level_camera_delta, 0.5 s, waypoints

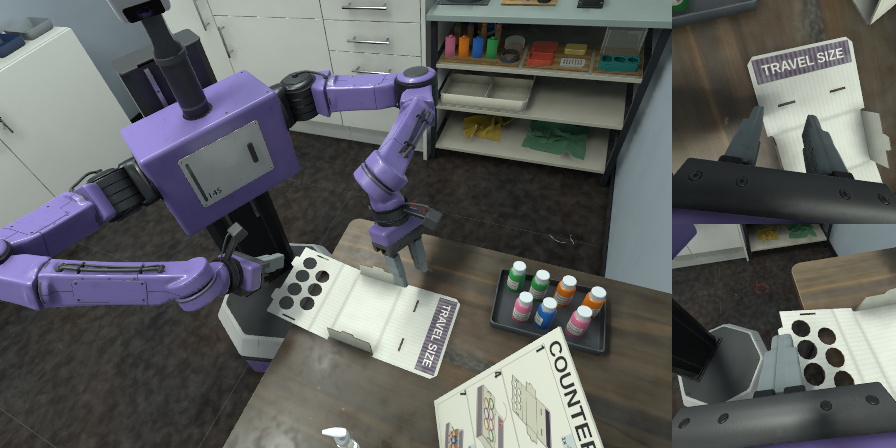R -245 690 528, 47 62 62, 85 -13 -51, 0. L 30 693 470, 18 92 -36, -77 -10 -63, 45. Base. Camera 777, -13 74 66, 99 17 0

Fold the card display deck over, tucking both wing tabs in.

R489530505504500508501 L543508472475536483499 B500500500
